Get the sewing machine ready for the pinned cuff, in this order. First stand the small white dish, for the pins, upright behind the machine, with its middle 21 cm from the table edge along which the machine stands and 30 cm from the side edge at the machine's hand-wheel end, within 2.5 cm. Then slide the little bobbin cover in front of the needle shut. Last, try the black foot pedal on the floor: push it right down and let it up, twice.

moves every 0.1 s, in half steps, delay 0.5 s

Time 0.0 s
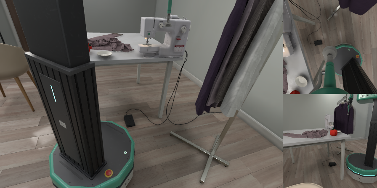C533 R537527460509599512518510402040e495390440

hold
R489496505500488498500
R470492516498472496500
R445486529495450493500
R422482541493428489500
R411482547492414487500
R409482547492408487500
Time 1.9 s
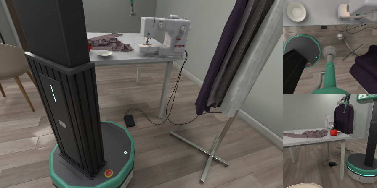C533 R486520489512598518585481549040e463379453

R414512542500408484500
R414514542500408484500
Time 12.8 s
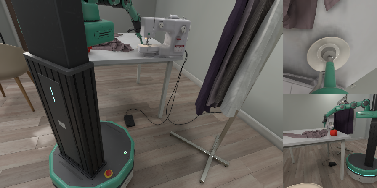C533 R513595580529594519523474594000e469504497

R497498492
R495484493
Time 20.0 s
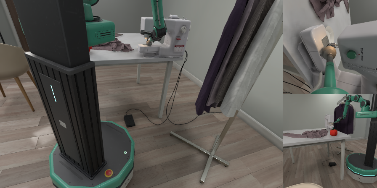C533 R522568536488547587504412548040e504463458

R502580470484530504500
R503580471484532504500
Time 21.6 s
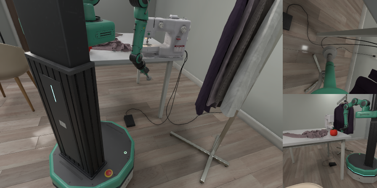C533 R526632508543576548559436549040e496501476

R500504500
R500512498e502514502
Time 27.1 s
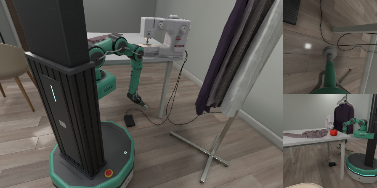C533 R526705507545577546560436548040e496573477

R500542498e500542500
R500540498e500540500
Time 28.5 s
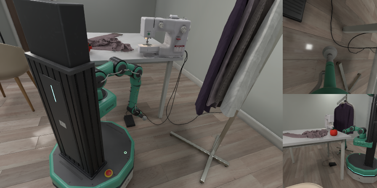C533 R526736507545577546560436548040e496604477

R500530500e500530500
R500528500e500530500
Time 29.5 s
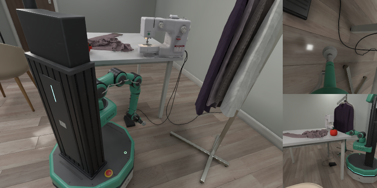C533 R526754507545577546560436548040e496621477

Re500504500
Re500502500
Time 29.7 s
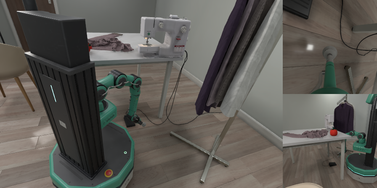C533 R526756507545577546560436548040e496624477

hold
hold
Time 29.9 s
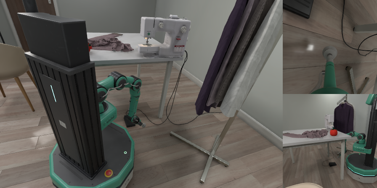C533 R526758507545577546560436548040e496626477

R498498502
R486498514500496502500
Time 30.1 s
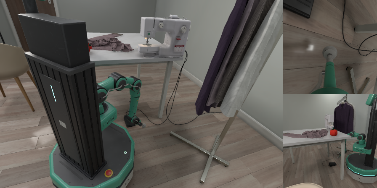C533 R526758507545577546560436548040e496627477

R468500532500490502500
R448500553500482500500
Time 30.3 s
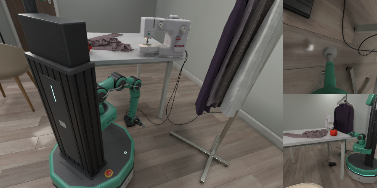C533 R526758507545577546560436548040e496627477

R432500569498476500500
R422500576498474502500
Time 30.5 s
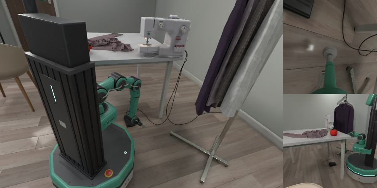C533 R526758507545577546560436548040e496627477

R418500576498474502500
R414502573498474504500
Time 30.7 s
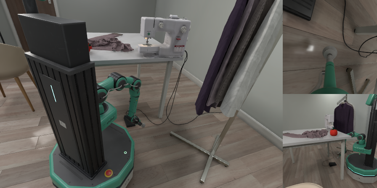C533 R521758512542577548558437551040e494626479

R414500571498474504500
R413500567496474502500
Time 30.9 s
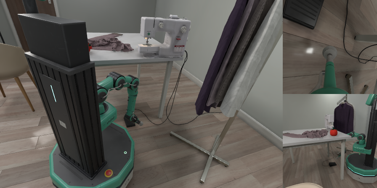C533 R513758520537577551553437557040e488626483

R417500562496476502500
R431498548496480504500
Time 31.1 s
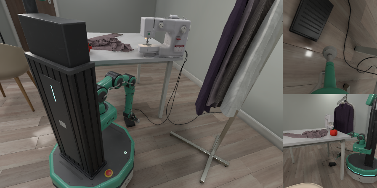C533 R507759526533578553549438561040e482626487

R452498534498486502500
R476498519
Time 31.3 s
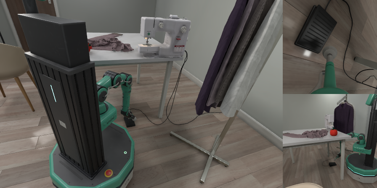C533 R497759534527579555544439566040e476626491

R493500505500498502500
hold
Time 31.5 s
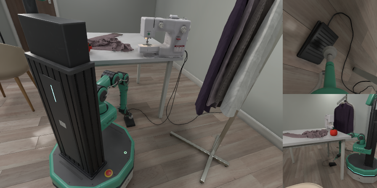C533 R488759541522580556538440571040e470626494

hold
hold
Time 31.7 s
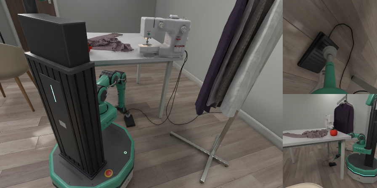C533 R482759545518581556535441573040e466625495

hold
hold
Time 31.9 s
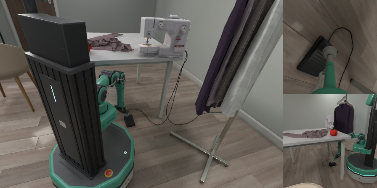C533 R481759545517581556534442574040e466625495

R502498500
hold
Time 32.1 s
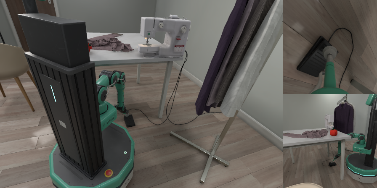C533 R481759545517581556534442574040e466625495

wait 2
R503510512494500501500
R507522523488500503500
R508532529488500503500
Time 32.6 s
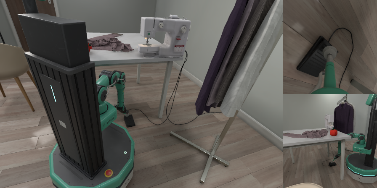C533 R482759545517581556534442574040e466625495

R508536529488500503500
R507538525492500503500
R506534519
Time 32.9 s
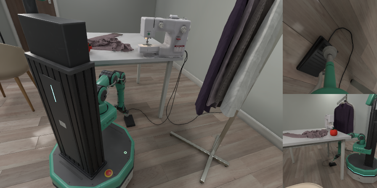C533 R482759545517581556534442574040e466626495

R503536512
R501540508
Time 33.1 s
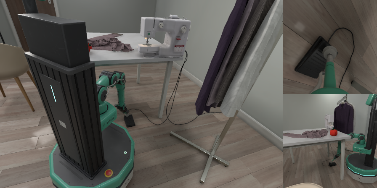C533 R483763550516584551535447577040e466629495

R500542500
R500540496
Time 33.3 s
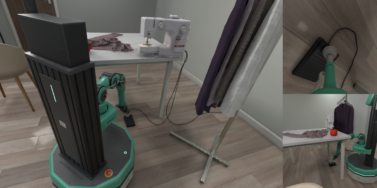C533 R483767552515586549536449579040e466633495

R500542496
R497544494500500500500
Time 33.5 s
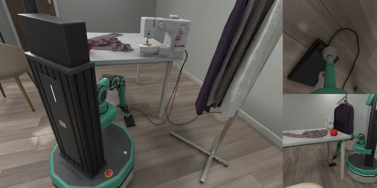C533 R484770554515586549536450579040e466638494

hold
R499534492
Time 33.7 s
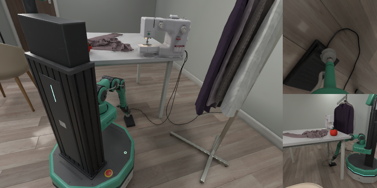C533 R485773556515586548536450579040e465642493

hold
hold
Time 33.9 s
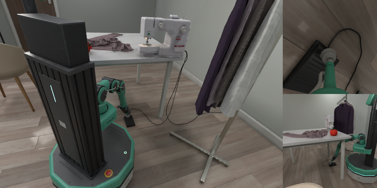C533 R485775556514587548536450579040e465644492

hold
hold
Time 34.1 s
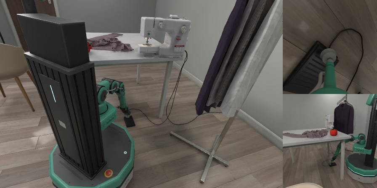C533 R485776556514587547536451579040e465645492

hold
hold
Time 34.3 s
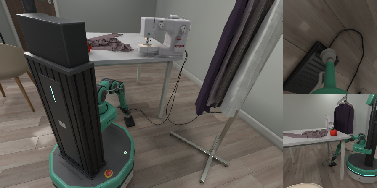C533 R485776556514587547536452580040e465645492

R499520492
R499506492
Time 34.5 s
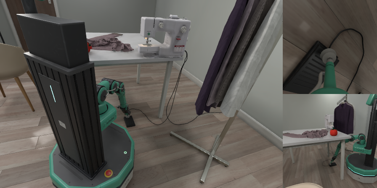C533 R485776556514587546536452580040e465645492

R497494488
R496484486
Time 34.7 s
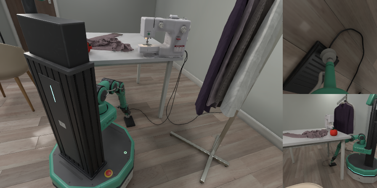C533 R485776556514588546536452580040e465645492

R494478483
R493474479
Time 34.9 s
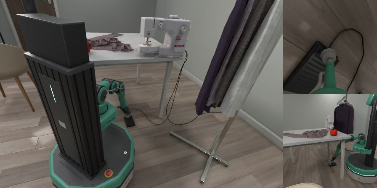C533 R485776556514588546536452580040e465644493

R493470479
R496474486
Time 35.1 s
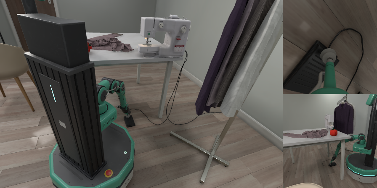C533 R485774556514587546536452580040e465641493

R500496498
R503522508
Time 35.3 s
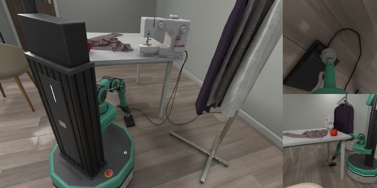C533 R484770555514587547536451579040e466637494

R504536514
R504542514
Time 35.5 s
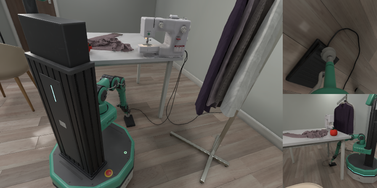C533 R484767552514587547536451579040e466633495

R501544506
R498546496
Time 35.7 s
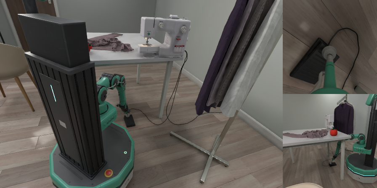C533 R484766552514587548536450579040e466632495

R497548494
R497548492
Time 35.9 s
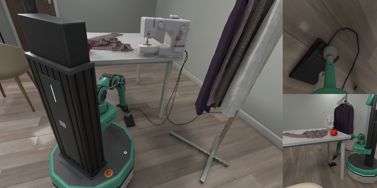C533 R484769554515586548536450579040e466636494

R497540492
hold
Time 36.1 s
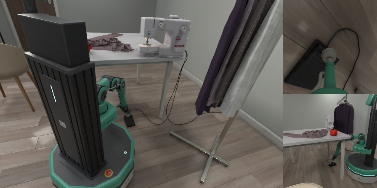C533 R485772556515586548536450579040e465641493

R499536490
hold
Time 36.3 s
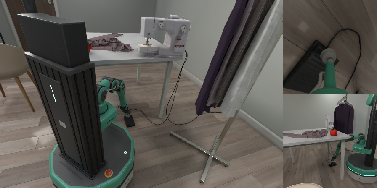C533 R485775556514587548536450579040e465644492

hold
hold
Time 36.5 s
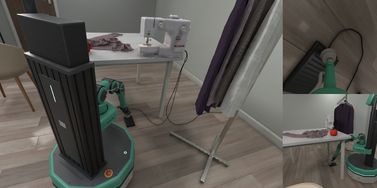C533 R485776557514587547536451579040e465645492

hold
hold
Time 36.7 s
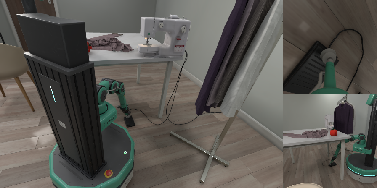C533 R485776557514587547536452580040e465645492

R497534490
R497518490
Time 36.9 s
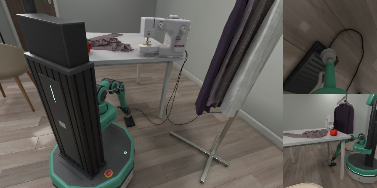C533 R485776557514587547536452580040e465645492

R497502488
R496486482
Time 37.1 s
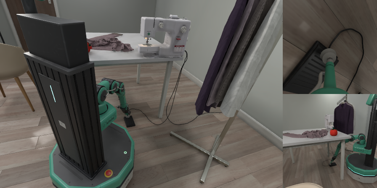C533 R485776557514587546536452580040e465645492

R493476479
R491470471
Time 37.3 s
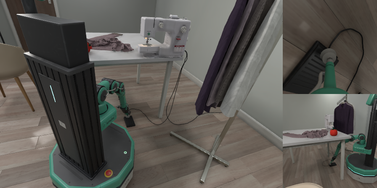C533 R485776557514587546536452580040e465645492

R490458467504500498500
R487448459512500497500
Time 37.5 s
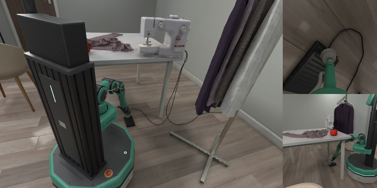C533 R485775556514587546536452580040e465642493

R484444452518500496500
R484452450516500496500
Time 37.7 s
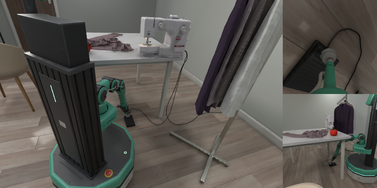C533 R485771555514587547536451579040e466638494

R489464461512500497500
R493480479508500497500
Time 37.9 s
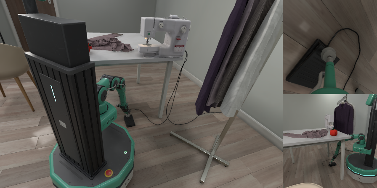C533 R484768552514587547536451579040e466632495

hold
hold
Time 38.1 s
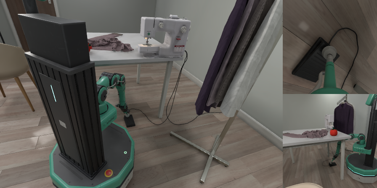C533 R482761546516583553535445576040e466626495

hold
hold
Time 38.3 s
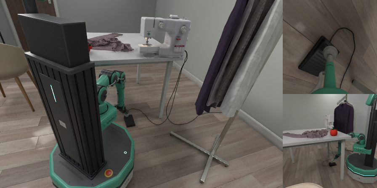C533 R480757542517581556534442574040e466623495

hold
R500500502
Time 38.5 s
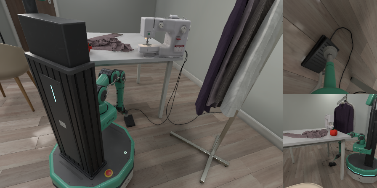C533 R480756541517580558534440573040e466622495

hold
R500500500
hold
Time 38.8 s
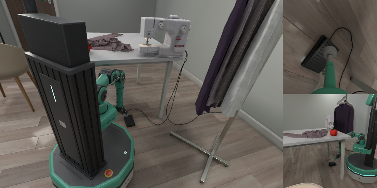C533 R480756541517580558534440573040e466622495

hold
hold
hold
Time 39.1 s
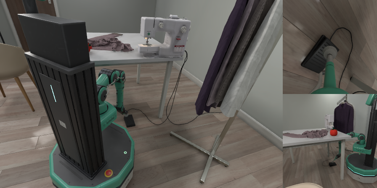C533 R480756541517580558534440573040e466622495

hold
hold
